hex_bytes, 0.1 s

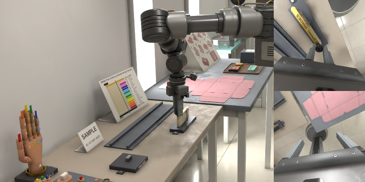R 456 369 2036, 0 100 0, 61 0 79, 110. L 139 584 1687, 0 100 0, 35 0 -93, 25. Camera 665, -2 28 96, 100 6 0

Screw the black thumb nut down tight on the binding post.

8008008008008008000008008008008008008F8DA1
